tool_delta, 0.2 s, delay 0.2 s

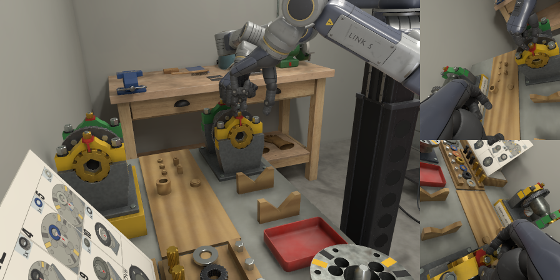R 72 310 951, -1 100 1, -58 0 -82, 10, tips 15 29 125, 15 65 126, 6 43 74, -10 40 66, -22 39 60. L 87 216 688, 0 100 0, 73 0 -69, 27, tips 15 -17 124, 15 -76 125, 6 -43 74, -10 -40 66, -22 -39 60. Base. Camera 505, -2 39 92, 100 5 0

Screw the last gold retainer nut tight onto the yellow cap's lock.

R499500500500501480499t500500500i500499499m500500500r500500500l500500499 L500500500500500500499t500500500m500500500r501500500l500500500 B500500500
